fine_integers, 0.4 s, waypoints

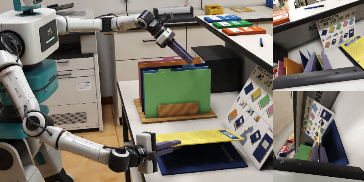R 662 -278 95, 65 75 -14, 5 -23 -97, 4. L 696 199 268, 72 -6 -69, -9 -100 0, 24. Base. Camera 745 -1694 786, -14 93 -33, 99 14 -4
66195,-27796,9515,-16972,4521,-6636,368,69607,19919,26818,28507,-1206,12270,2360,0,0,0

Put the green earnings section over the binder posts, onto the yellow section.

66190,-27796,9412,-16887,4506,-6654,24,70351,20242,26812,28738,-375,12368,2360,-8,5,3
